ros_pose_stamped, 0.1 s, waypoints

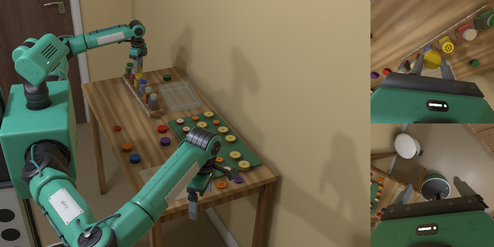R 502 -401 285, 0 0 -100, -56 -83 0, 110. L 450 706 176, -1 -1 -100, 50 87 -1, 44. Base. Camera 263 -1279 1154, 18 81 -55, 98 -21 1
right_pose: {position: {x: 0.5016, y: -0.4008, z: 0.2850}, orientation: {x: -0.957, y: 0.291, z: 0.002, w: 0.001}}
right_gripper: {position: 0.1100}
left_pose: {position: {x: 0.4501, y: 0.7057, z: 0.1762}, orientation: {x: -0.259, y: -0.966, z: 0.005, w: 0.006}}
left_gripper: {position: 0.0437}
base: {forward: 0.0000, left: 0.0000, turn_left: 0.000}

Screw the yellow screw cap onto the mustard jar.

right_pose: {position: {x: 0.5016, y: -0.4008, z: 0.2850}, orientation: {x: -0.957, y: 0.291, z: 0.002, w: 0.002}}
left_pose: {position: {x: 0.4418, y: 0.7627, z: 0.1762}, orientation: {x: -0.045, y: -0.999, z: 0.000, w: 0.006}}
left_gripper: {position: 0.0314}
base: {forward: 0.0001, left: -0.0002, turn_left: -0.001}
